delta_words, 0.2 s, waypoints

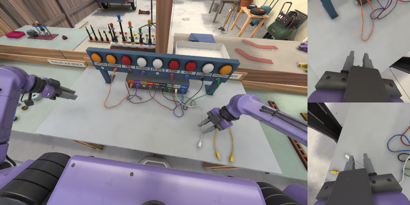R 257 519 187, -48 86 -16, -33 -1 94, 29. L -441 440 346, 40 87 31, 62 0 -79, 29. Base. Head 7 56. Camera 623, 0 83 56, 100 0 0

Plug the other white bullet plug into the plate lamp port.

R right 8 down 10 near 24 ccw 13 L right 0 B500500500
